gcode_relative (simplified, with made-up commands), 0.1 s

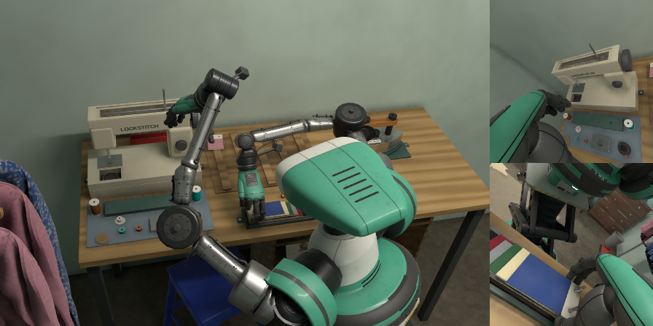R 431 -107 821, -2 1 -100, -80 60 2, 56, tips 14 11 124, 24 82 125, 6 82 126, -10 43 56, -22 41 51. L 549 26 1156, 0 0 -100, -100 0 0, 96, tips 15 12 123, 21 -106 124, 4 -106 125, -13 -107 122, -28 -104 102. Base. Camera -183 771 1986, 45 -59 -67, -78 -63 4

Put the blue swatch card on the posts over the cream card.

T1 G91 G1 X0.0 Y0.0 Z0.0 A0.0 B0.0 C0.0 S65.6
T1 M100 (thumb) 0.5 -2.0 0.0
T1 M100 (index) 0.0 2.1 0.0
T1 M100 (middle) 0.0 2.0 0.0
T1 M100 (ring) 0.3 -1.4 1.9
T1 M100 (little) -0.7 -0.1 1.6
